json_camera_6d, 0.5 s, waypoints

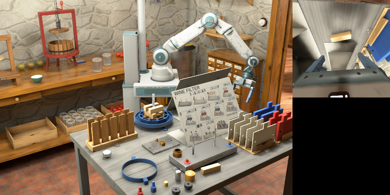R 554 3 2007, -34 94 5, 64 27 -72, 110. Base. Camera 882, -2 -93 -37
{"arm": {"position": [0.554, 0.003, 2.007], "rotation": [0.689, 0.207, 0.695, 0.642, 0.271, -0.717], "gripper": 0.110}, "base": [0.000, 0.000, 0.000]}

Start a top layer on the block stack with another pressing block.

{"arm": {"position": [0.561, 0.100, 2.047], "rotation": [0.613, 0.191, 0.767, 0.730, 0.236, -0.642], "gripper": 0.110}, "base": [0.000, 0.000, 0.000]}
